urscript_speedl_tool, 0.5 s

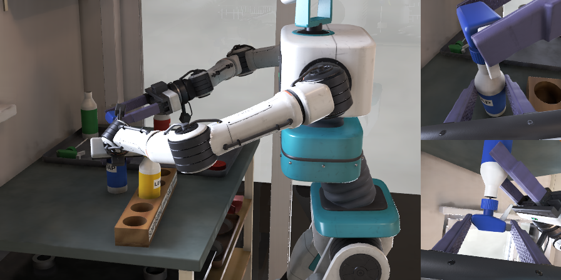R -252 488 1669, -87 24 -43, 44 0 -90, 78. L -257 610 1682, -16 53 84, 98 0 18, 52. Base. Camera 701, 0 31 95, 100 0 0

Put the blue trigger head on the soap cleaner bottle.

speedl(in_tool([0.024, 0.000, 0.005, 0.00, 0.00, 0.00]), a=5) # right
rq_move(124) # right
speedl(in_tool([0.000, 0.000, 0.000, 0.00, 0.00, 0.00]), a=5) # left
rq_move(175) # left
set_base([0.000, 0.000, 0.000])
